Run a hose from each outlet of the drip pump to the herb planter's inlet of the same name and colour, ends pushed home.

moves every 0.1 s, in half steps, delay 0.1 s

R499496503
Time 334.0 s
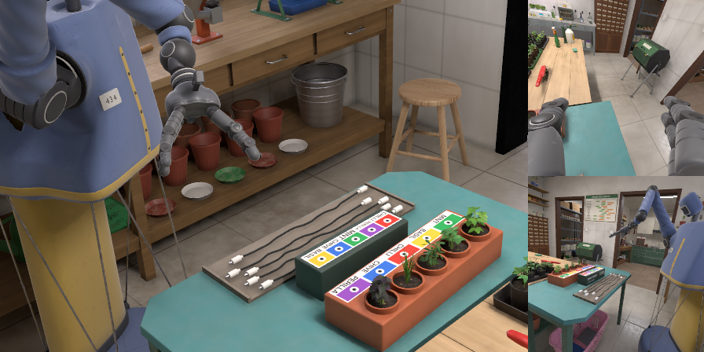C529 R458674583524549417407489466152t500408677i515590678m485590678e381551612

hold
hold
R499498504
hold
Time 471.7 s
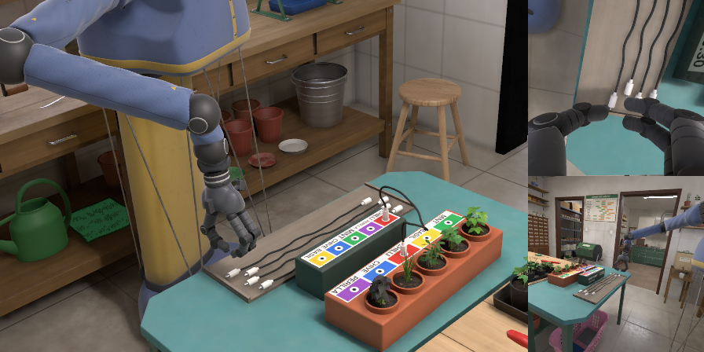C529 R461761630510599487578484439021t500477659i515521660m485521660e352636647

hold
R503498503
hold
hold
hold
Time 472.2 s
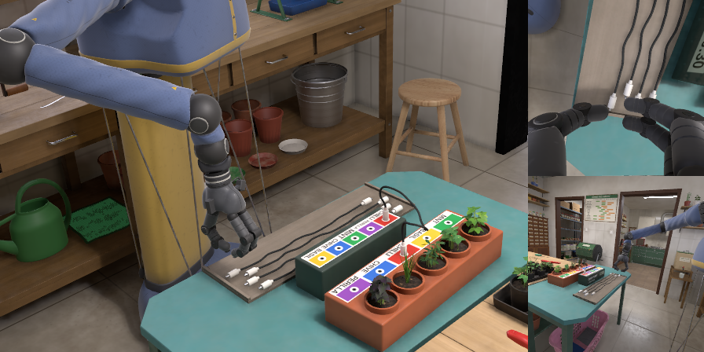C529 R462761630510599487578484439021t500477659i515521660m485521660e352636647

R501516504497494499500
R501536504495488498500
R501542502493488498500
R499536503495490498500
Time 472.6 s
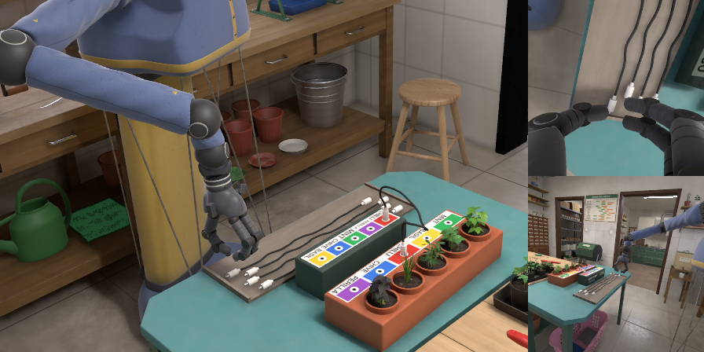C529 R462767630512598485581482444021t500477659i515521660m485521660e353638647

R499528503497494499500
R499520503e506504498
R499516503e509500497
R499514503
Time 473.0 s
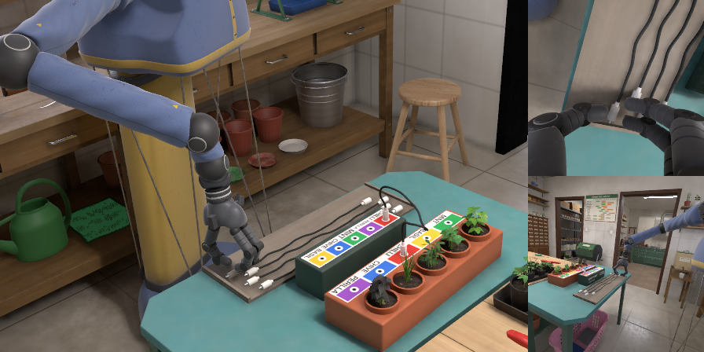C529 R462773630513598484583481447021t500477659i515521660m485521660e354638646

R501508504
hold
hold
R499496503
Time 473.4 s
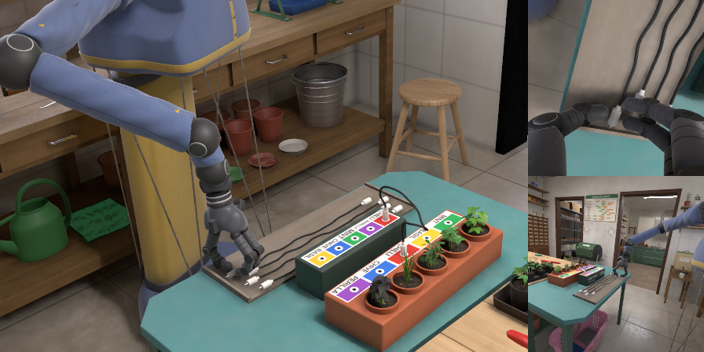C529 R462775630513598484583481447021t500477659i515521660m485521660e355639646

hold
R499498503499498498500
R497498503499496498500t500504500i500496500m500496500
Rt500505500i500495500m500495500
Ri500495500m500495500
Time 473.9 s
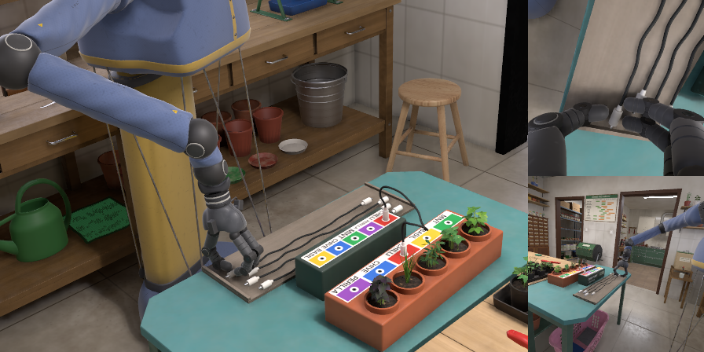C529 R462775630514598484583480449016t500480659i515518660m485519660e354638647

Rt500504500i500495500m500495500
Rt500503500i500495500m500495500
Rt500503500i500495500m500495500
Rt500504500i500495500m500495500
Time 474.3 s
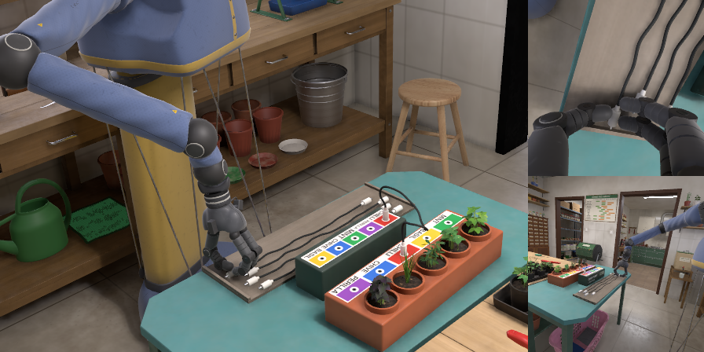C529 R462775630514598484583480449007t500484659i515512660m485513661e354638647

Rt500499499i500495500m500500499
Ri500495500m500500499
Ri500494500
Ri500494500
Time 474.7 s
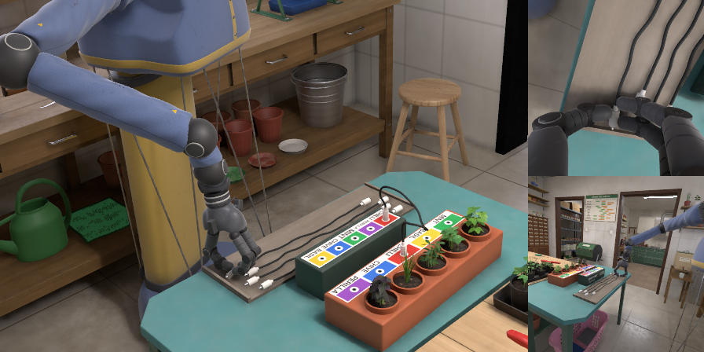C529 R462775630514598484583480449006t500483659i515508661m485513660e354638647

Ri500494499
Rt500503499i500499498m500498499
Rt500505498i500498497m500496498
Rt500506498
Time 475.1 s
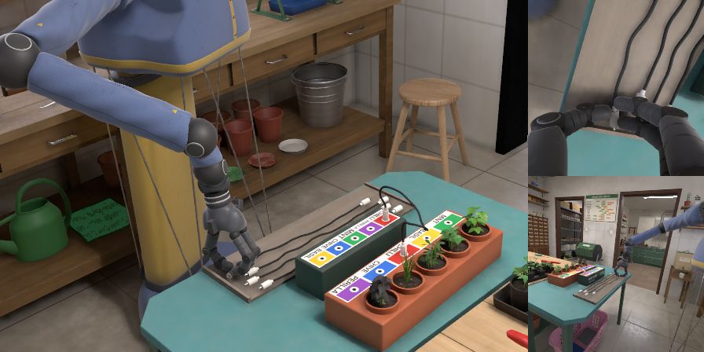C529 R462775630514598484583480449005t500483659i515507660m485513660e354638647

R501500502i500496498
R501502502t500506497m500495498
R501504502t500506497
R499506503i500495498
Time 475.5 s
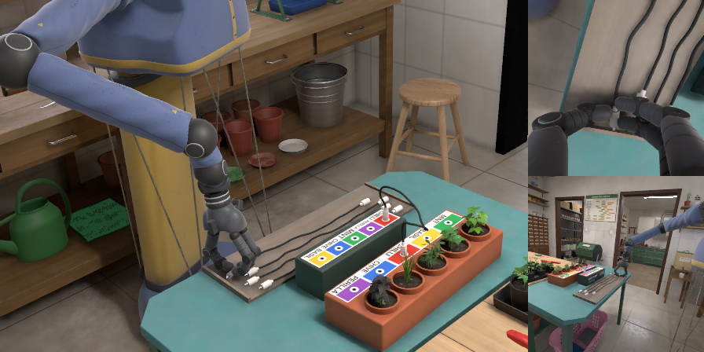C529 R462775630514598484583480449004t500483658i515507660m485513660e354639646

hold
R499502503t500506497
R499492503
R499480503500502500500
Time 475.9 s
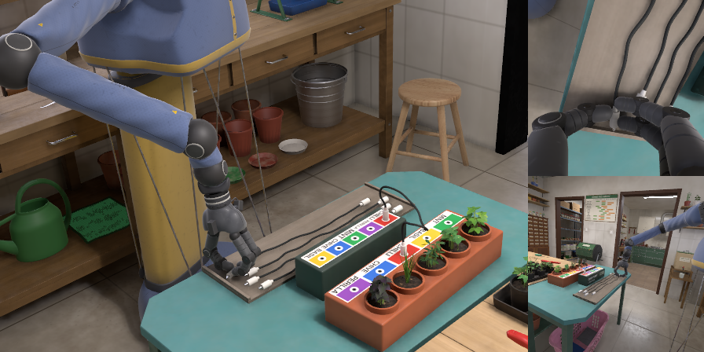C529 R462775630514598484583480449004t500483659i515507660m485513660e354639647

R501472502500516500500
R501470504500530500500t500507497
R501470504500536500500m500495498
R501470502498536501500i500495497
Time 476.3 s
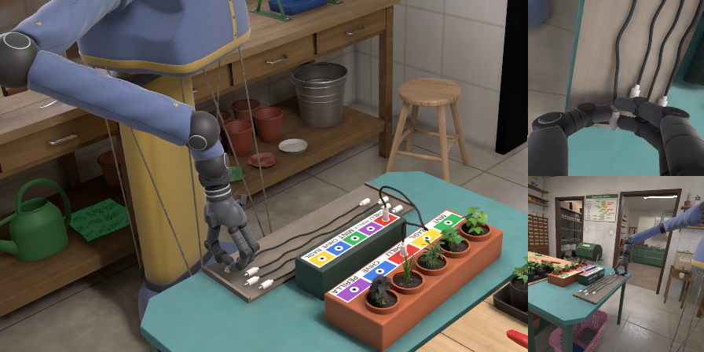C529 R462770630511598482572480434004t500483659i515507661m485513660e354638646

R501480502499522503500
R501492504501508502500
hold
hold
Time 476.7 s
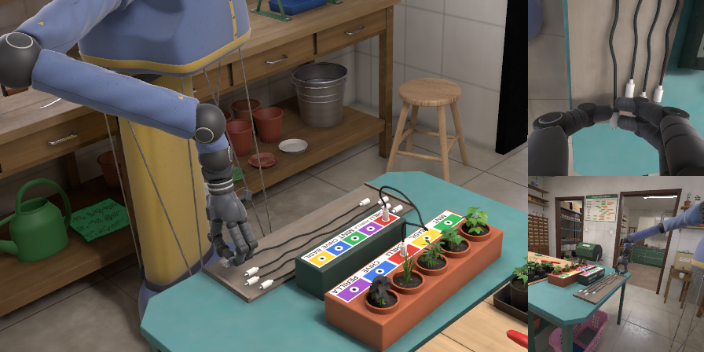C529 R462768630509598481565480427004t500484659i515507661m485513661e356638646

R510452503501508485500
R518410504503516471500
R520400503502520463500
R526414501504522458500
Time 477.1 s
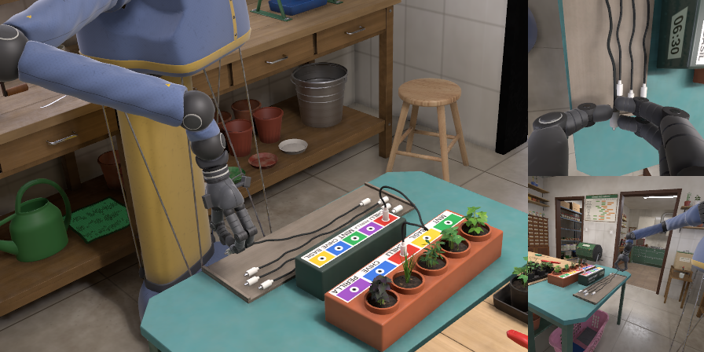C529 R466752631526595481551469420004t500484659i515507661m485513661e344632650

R528440501506524456500
R530462502505526454500
R530480502504526452500
R530488502502526453500
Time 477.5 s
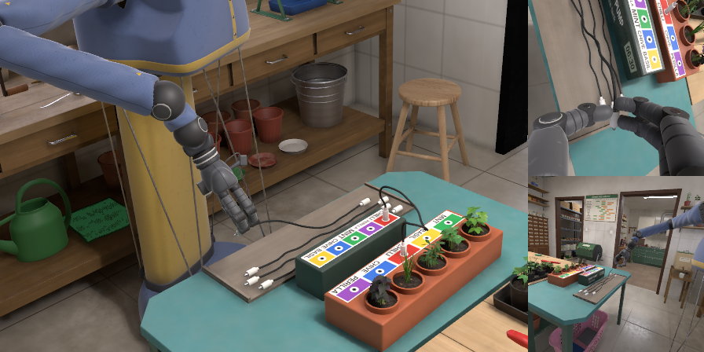C529 R474745630551583476523460411004t500484659i515507661m485513661e332625656

R529494503502524453500
R527496505504524452500
R527496503504526450500
R529498503502526451500
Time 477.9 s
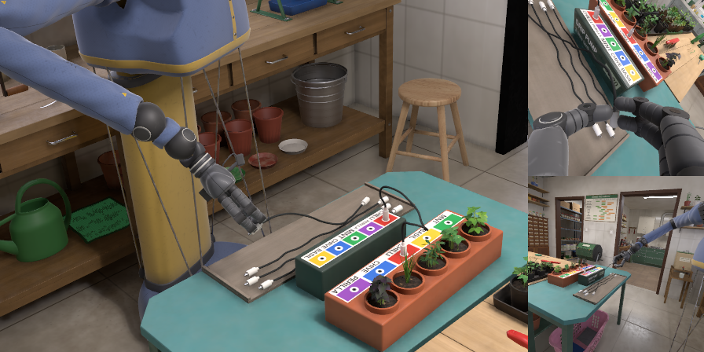C529 R481744630571563467492461408004t500484659i515507660m485513661e329625658

R529498503502526453500
R529498505502526453500
R529498505502526453500
R529500505502526453500
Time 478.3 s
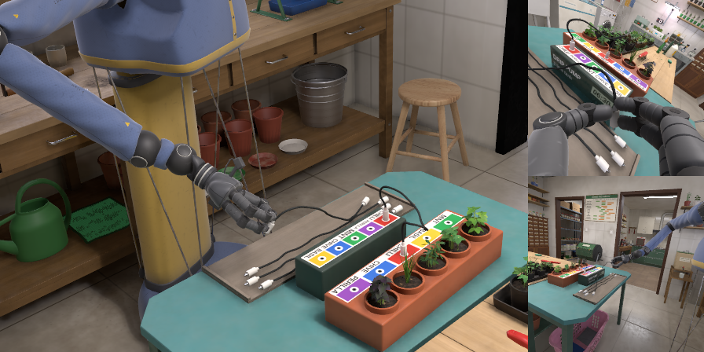C529 R487743630580542456466470411004t500484659i515507660m485513661e337634654

R531500504502528453500e584586468
R533502503500528453500e594602473
R539500497500528453500e599610480
R540504492502526457500
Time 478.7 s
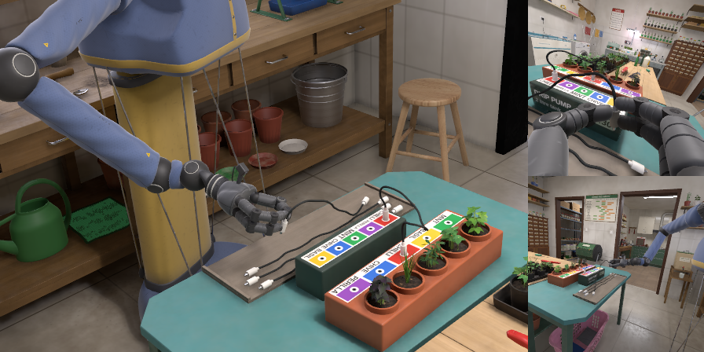C529 R495743629580516442443488419004t500484659i515507660m485513661e355653649

R544504480501520466500
R542506470501514478500
R537506466499508490500
R532504465499504496500
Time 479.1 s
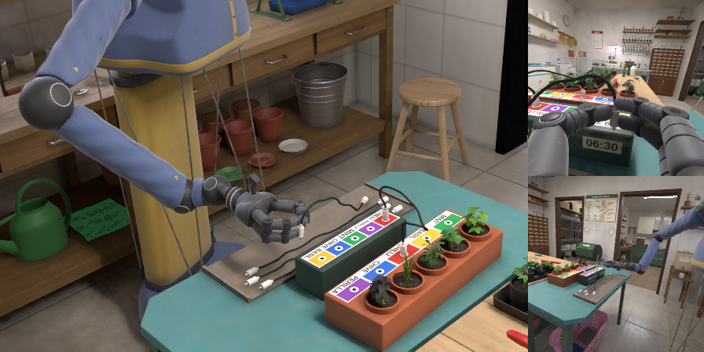C529 R504744623575504434434499425004t500484659i515507660m485513661e367666648

R530504466
R530504466e523502494
R530504466e525500493
R529502468
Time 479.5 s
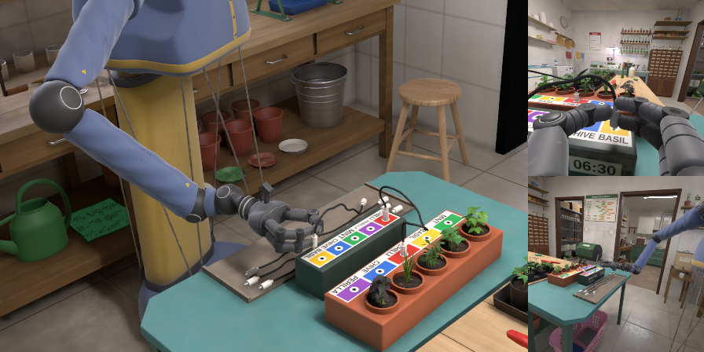C529 R511746615575503434434499425004t500484659i515507660m485513661e373667647

R517500483
hold
hold
R499496503
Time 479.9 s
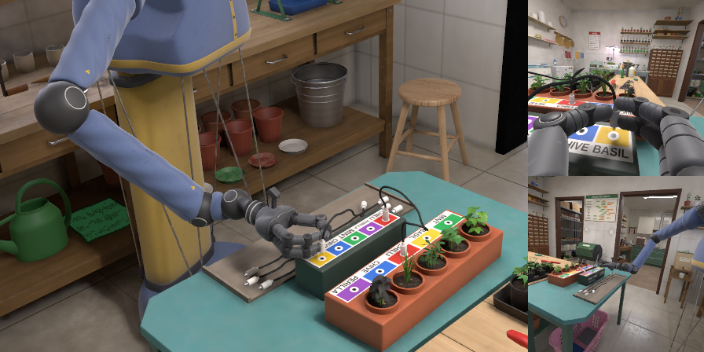C529 R513746612575503433433499425004t500484659i515507660m485513661e374667647

hold
hold
R501502502
R502508499502500499500
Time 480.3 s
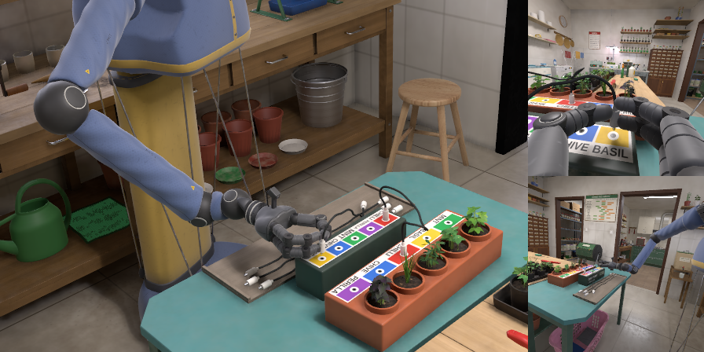C529 R513746612575503433433499425004t500484659i515507660m485513661e374668647

R503510501
R503508501
hold
hold
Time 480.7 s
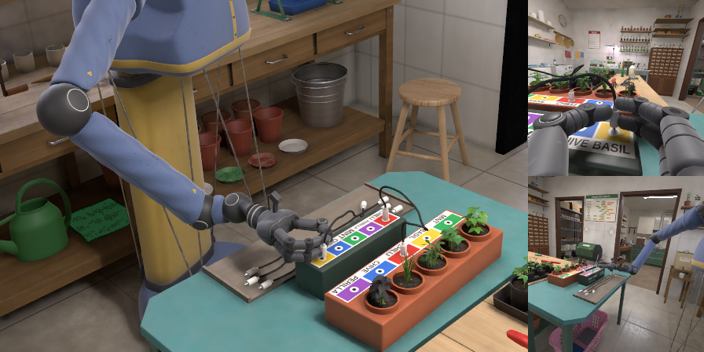C529 R514749612575504434433500425004t500484659i515507660m485513661e375669647

hold
hold
R499496503501500502500t500508496i500494497m500493497
R498498505t500512493i500491495m500490495
R498504505
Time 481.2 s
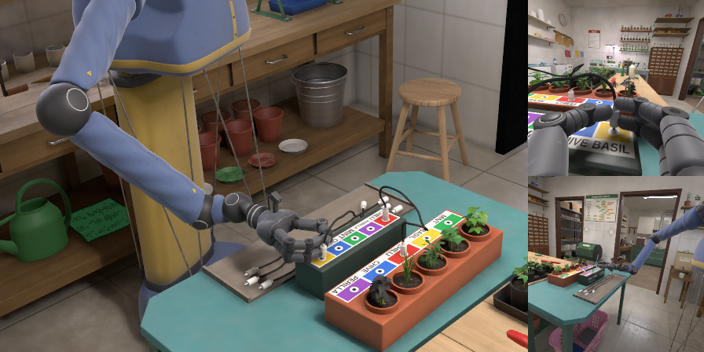C529 R514749612575505434433500425003t500484659i515506660m485513661e374669647

R499510503i500491495m500489494
Rt500511493
Ri500497499
hold
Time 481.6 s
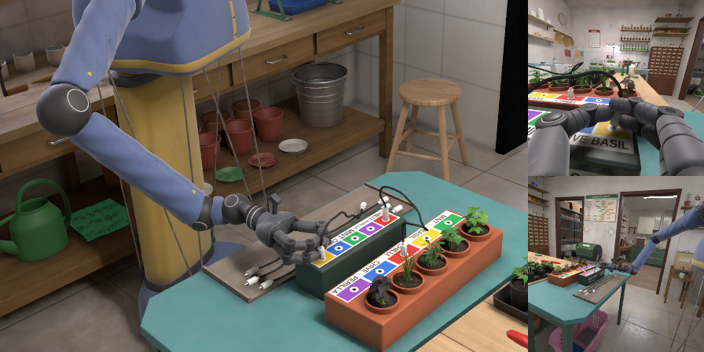C529 R513750611575505434433500425000t500487659i515499656m485515661e375669647

hold
hold
hold
hold
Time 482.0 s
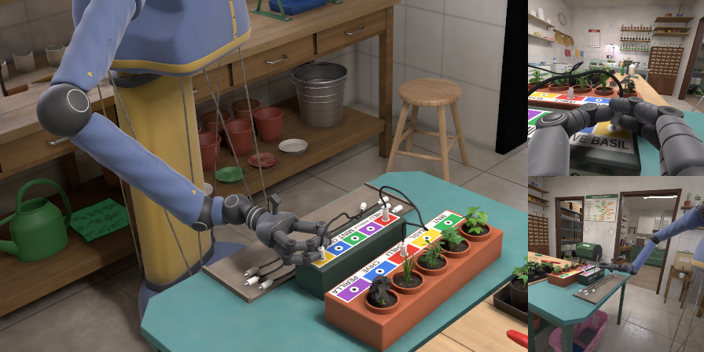C529 R514750611575505434433500425000t500487659i515499657m485515662e375669647

R501490504
R502482506
R501482504
R499490503
hold
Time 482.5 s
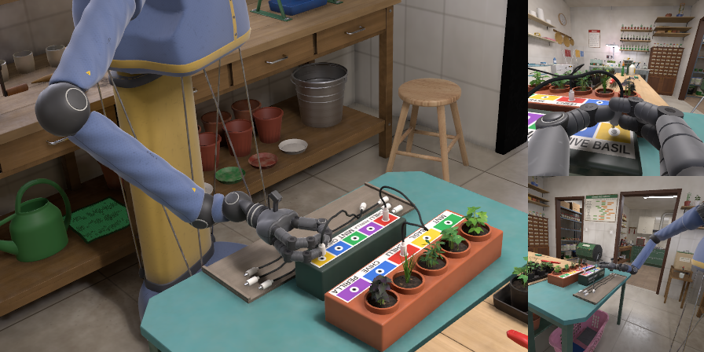C529 R514748612575505434433500425000t500487659i515499657m485515662e374668647

hold
hold
hold
hold
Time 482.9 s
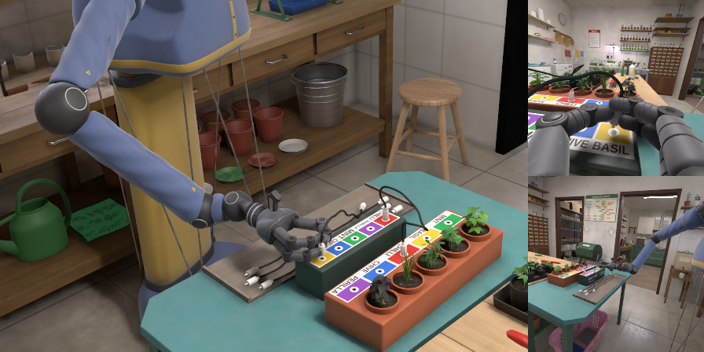C529 R514748612575505434433500425000t500487659i515499657m485515662e374668647

R497496503
hold
hold
hold
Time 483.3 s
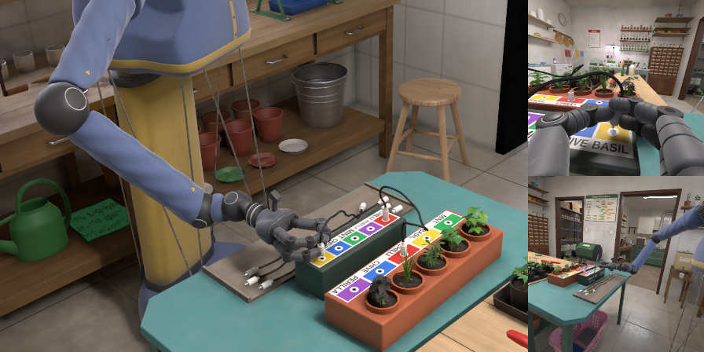C529 R513748612575505434433500425000t500487659i515499657m485515662e374668647

hold
hold
R503502503504500499500
R504508505505500496500
R504512505503500497500
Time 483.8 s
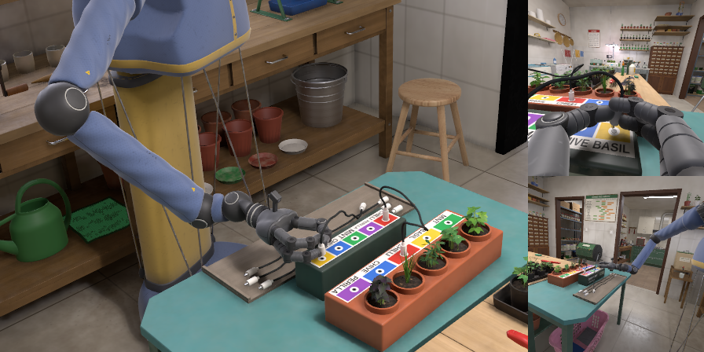C529 R514750612575505434434503425000t500487659i515499657m485515662e374669647

R501512502
R499508503
Rt500511494i500497499m500486494
hold
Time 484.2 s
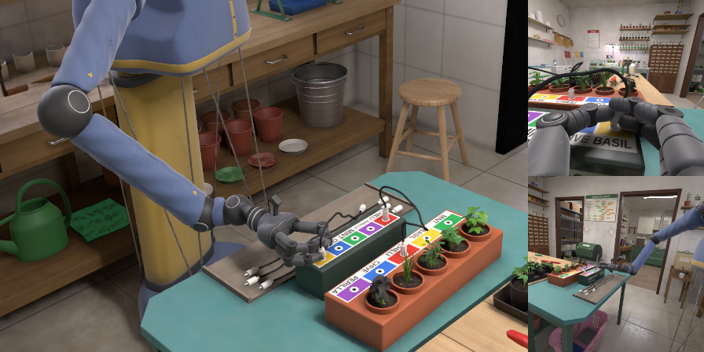C529 R514751612575505434433503425000t500487659i515499657m485515661e375670647

hold
hold
hold
hold
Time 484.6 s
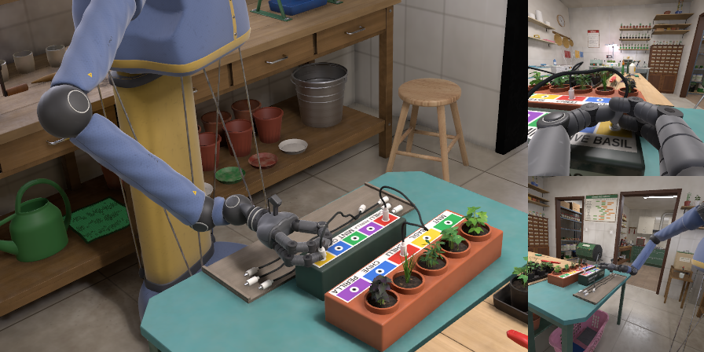C529 R514751612575505434433503425000t500487659i515499657m485515662e375670647

hold
R499502504
R499504504t500516489i500492495m500481490e508502499
R500508506t500521484i500488492m500477487e510502499
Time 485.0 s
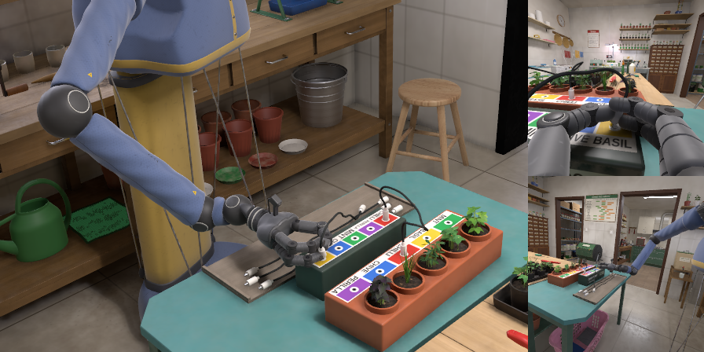C529 R514751612575505434433503425000t500487659i515499657m485514662e375670647

R498512507t500521483m500477486
R499514509t500522483i500487491m500475486
R497518510
R497522510
